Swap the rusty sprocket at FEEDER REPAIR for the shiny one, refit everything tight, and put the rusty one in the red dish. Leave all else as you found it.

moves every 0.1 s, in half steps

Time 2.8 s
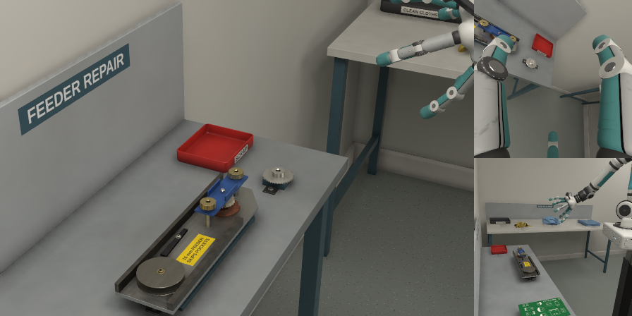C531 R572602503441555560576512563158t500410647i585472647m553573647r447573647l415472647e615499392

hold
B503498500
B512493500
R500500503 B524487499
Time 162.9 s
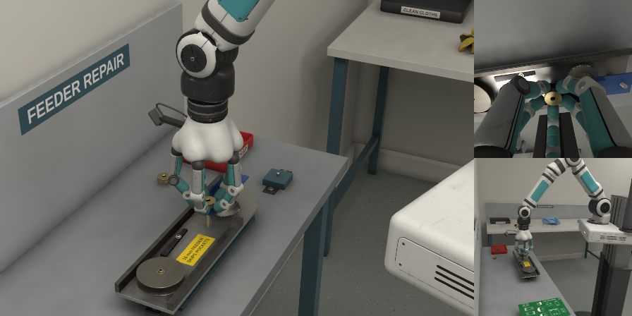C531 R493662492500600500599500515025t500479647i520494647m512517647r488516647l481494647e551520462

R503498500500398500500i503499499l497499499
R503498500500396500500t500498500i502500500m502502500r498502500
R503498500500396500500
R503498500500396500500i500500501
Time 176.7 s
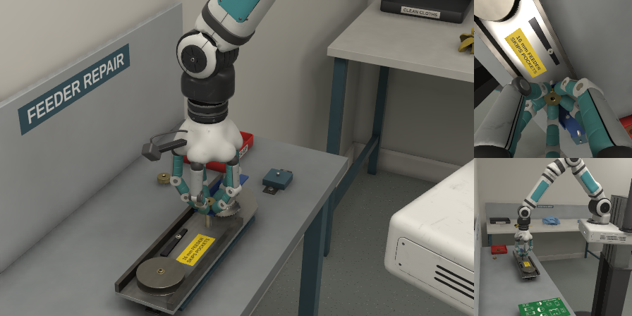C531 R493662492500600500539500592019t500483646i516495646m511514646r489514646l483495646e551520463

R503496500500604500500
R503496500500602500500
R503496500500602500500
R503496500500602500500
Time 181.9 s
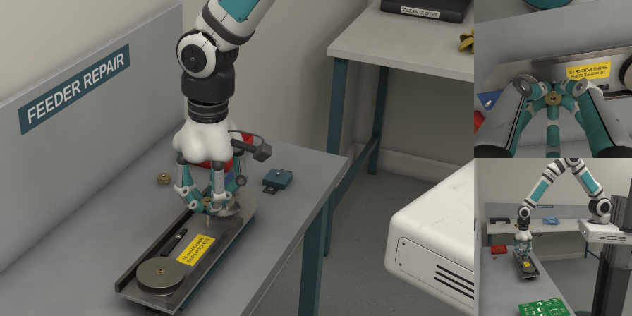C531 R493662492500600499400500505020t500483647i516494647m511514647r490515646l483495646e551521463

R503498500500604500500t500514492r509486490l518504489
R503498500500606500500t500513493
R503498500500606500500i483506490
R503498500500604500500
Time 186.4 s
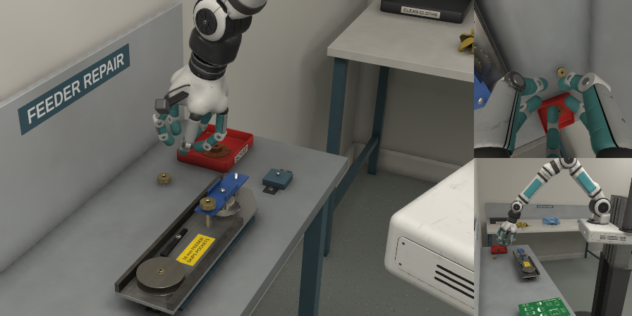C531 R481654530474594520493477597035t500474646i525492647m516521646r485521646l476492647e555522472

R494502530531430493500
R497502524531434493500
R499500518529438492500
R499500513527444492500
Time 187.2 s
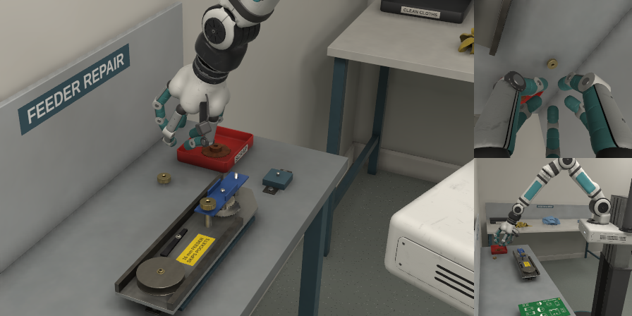C531 R479655536466590528440456567035t500474646i525492647m516521646r485521646l476492647e555524474

R497502503501478487500
R492506506505454474500
R486512509505440469500
R480516509502436469500
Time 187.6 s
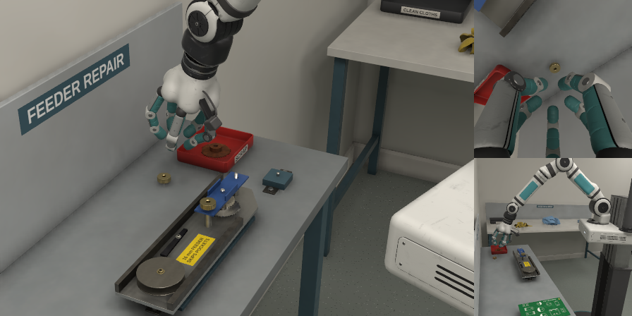C531 R477657537474595520414468540035t500474646i525492647m516521646r485521646l476492647e552527477

R476524511499430469500
R478532512499426469500
R482538511498426473500
R483540509495428476500
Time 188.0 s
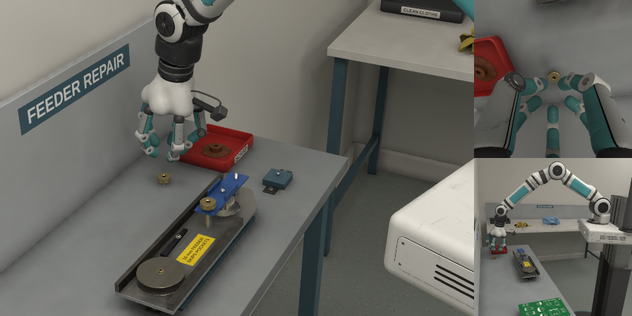C531 R472665539488599508401489488035t500474646i525492647m516521646r485521646l476492647e544539482

R489542506492432479500
R494542503492438482500
R499540501493454488500
R500540500496472493500
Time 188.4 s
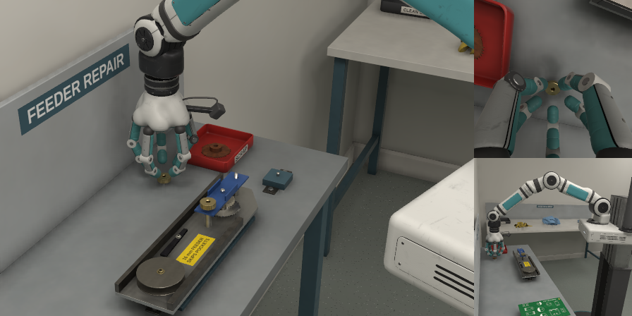C531 R470675539499600500413499450035t500474646i525492647m516521646r485521646l476492647e538553486

R503534500
R503526500500498500500
R503512500
R503502500500500500500
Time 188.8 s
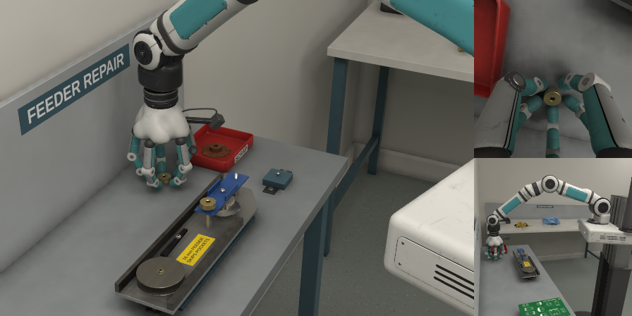C531 R471680539500600499415500448035t500474646i525492647m516521646r485521646l476492647e537558488

hold
R503498500
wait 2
Rt500503500i497501500m498498500r502498500l503501500
Rt500504500i495502500m497497500r503496500l505502500
Rm497497500
Rt500504500i495502500m497496500r503496500l505502500
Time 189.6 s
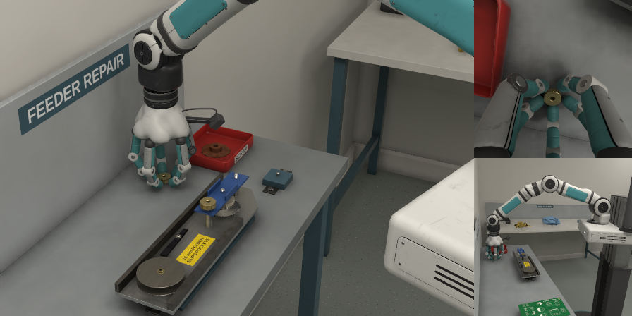C531 R471680539500600500415500448029t500478646i521493647m513518646r487518647l480493647e537558488

Rt500504500i495502500m497496500r503496500l505502500
Rt500504500i495502500m497496500r503496500l505502500
Rt500504501i499500500m497496500r503496500l501500500
Rt500501500i497501499m499498499r501498499l503501499
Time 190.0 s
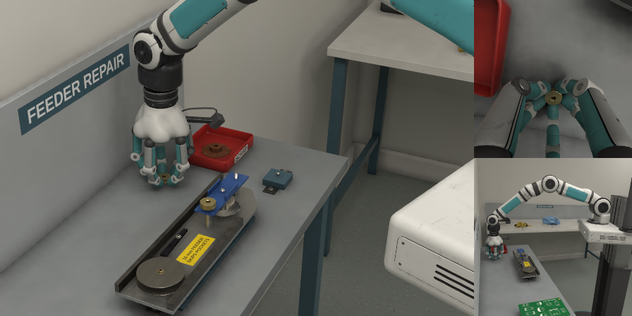C531 R470679539500600500415500448022t500481647i518494648m511516647r489515648l482494648e537558487

Rt500503498i492503496m496494496r504494496l508502496
Rt500506495i487504493m494491493r507491493l513504493
Rt500508495i486505492m492490493r508490493l514505492
Rm493490494
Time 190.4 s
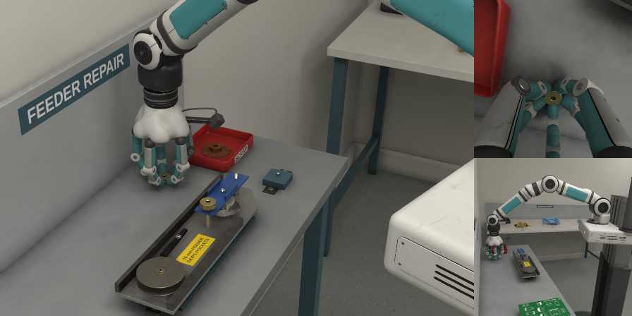C531 R470680539500600500415500448020t500482646i517494647m510515646r490514646l483494647e537558488

R503490500r507491494
R503478500l513504493
R503466500500492500500
R504458498500478500500
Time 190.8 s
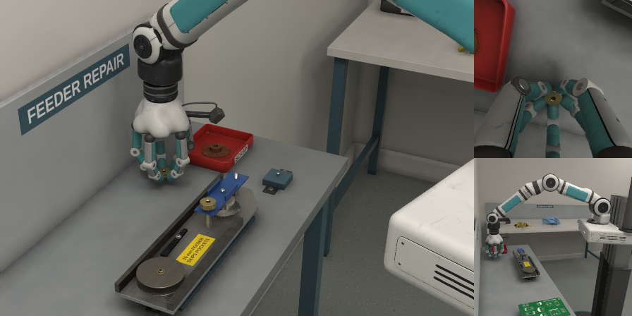C531 R471676539500600500416500446019t500482646i517494647m510515646r490514646l483494647e537556487

R508444497500462500500
R517428491500450500500
R533422479500440500500
R554428463500434500500
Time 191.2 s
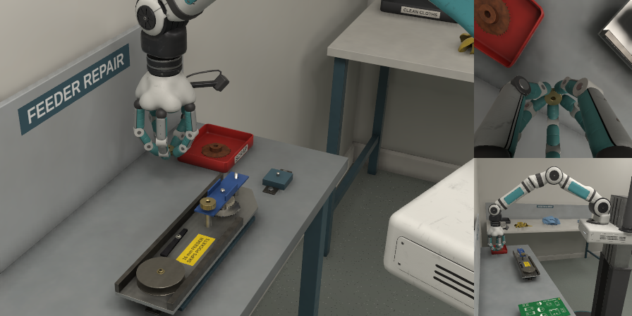C531 R474662537500600500441500420019t500482646i517494647m510515646r490514646l483494647e542544483

R569446452500430500500
R579468445500426500500
R582488445499424499500
R580498446499426499500
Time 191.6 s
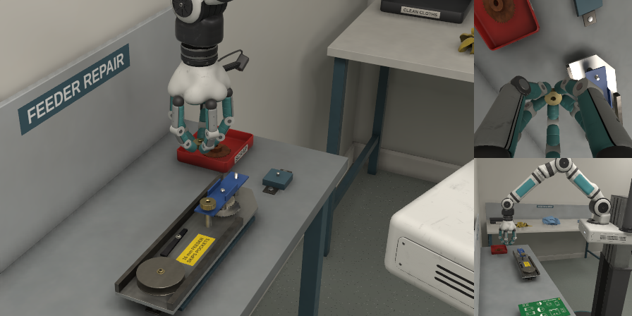C531 R490655526500600500491500400019t500482646i517494647m510515646r490514646l483494647e552527476

R571504451500428500500
R560508460500432500500
R543514472499436499500
R525518485499440499500
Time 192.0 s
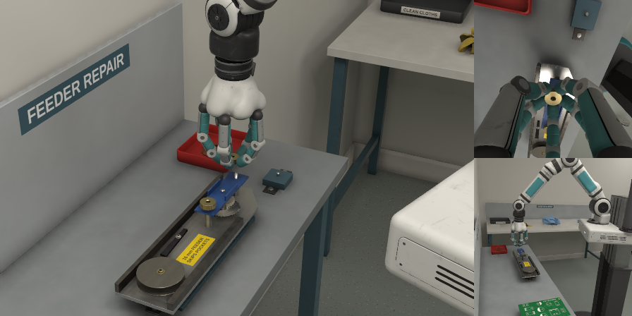C531 R503657517500600500542500409019t500482646i517494647m510515646r490514646l483494647e558520472

R511514494500456500500m494490495r506490495
R507506498500480500500
hold
hold
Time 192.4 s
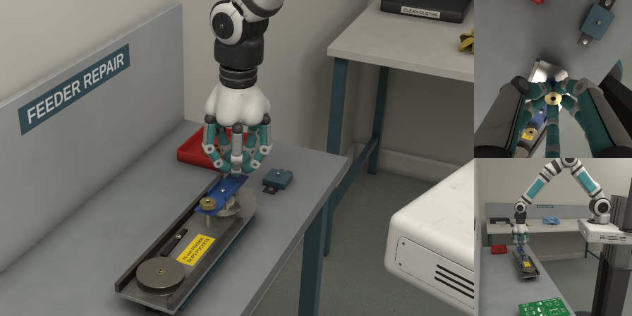C531 R504659516500600500559500420020t500482646i517494647m510515647r489514647l483494647e557521473

hold
R501498499
R501500499
R501504499
R503508500
